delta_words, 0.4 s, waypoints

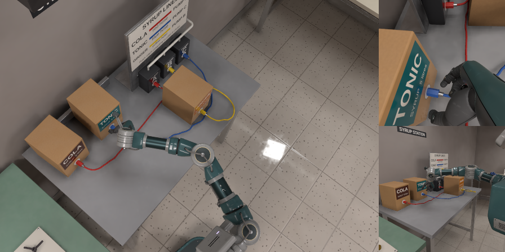R -203 1549 661, -65 73 19, 64 40 66, 30, tips 15 16 124, 15 79 126, 6 44 74, -10 40 66, -22 39 59. Base. Camera 1665, 8 91 40, 100 -9 0

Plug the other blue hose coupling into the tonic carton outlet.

R right 35 up 43 near 10 tipaway 12 ccw 3 tipright 10 close 1t500500500i500501500m500500500r500500500l500500500 B500500500
